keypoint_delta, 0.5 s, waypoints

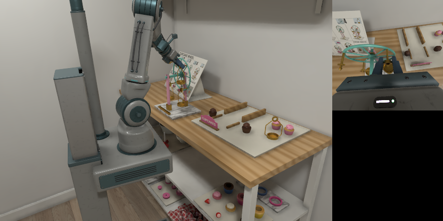R 68 312 1351, 61 72 32, 47 -1 -88, 25. Base. Camera 1464, -2 39 92, 100 5 0

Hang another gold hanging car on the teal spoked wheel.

R502505497512502476488502520 B500500500
